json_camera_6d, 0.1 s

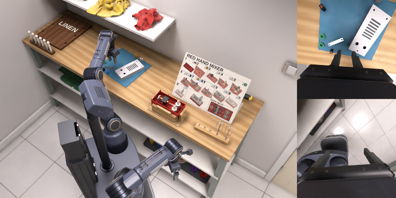R 120 362 1515, 2 61 79, 29 75 -59, 110. L -241 -260 1954, 7 58 82, 84 41 -36, 33. Base. Camera 1484, -2 -62 -79
{"right": {"position": [0.120, 0.362, 1.515], "rotation": [0.957, -0.241, 0.161, 0.289, 0.751, -0.594], "gripper": 0.110}, "left": {"position": [-0.241, -0.260, 1.954], "rotation": [0.537, -0.709, 0.457, 0.841, 0.408, -0.355], "gripper": 0.033}, "base": [0.000, 0.000, 0.000]}

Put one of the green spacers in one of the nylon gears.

{"right": {"position": [0.120, 0.362, 1.515], "rotation": [0.957, -0.240, 0.162, 0.289, 0.751, -0.594], "gripper": 0.110}, "left": {"position": [-0.279, -0.278, 1.995], "rotation": [0.557, -0.681, 0.475, 0.829, 0.427, -0.361], "gripper": 0.033}, "base": [0.000, 0.000, 0.000]}
